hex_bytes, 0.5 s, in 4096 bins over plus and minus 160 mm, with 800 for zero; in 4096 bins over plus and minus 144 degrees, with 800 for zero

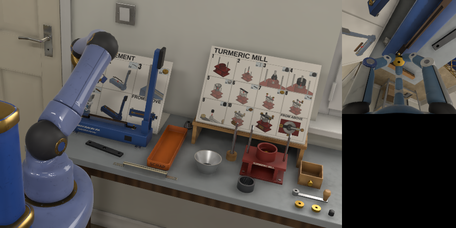R -285 854 1586, 0 100 1, -17 1 -98, 21, tips 0 -18 147, 16 8 146, -17 10 146. Base. Camera 947, 4 47 88, 100 -9 0

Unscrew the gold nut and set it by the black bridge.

7E49F1794800800829F6280080080080D7FF801800800800800800800
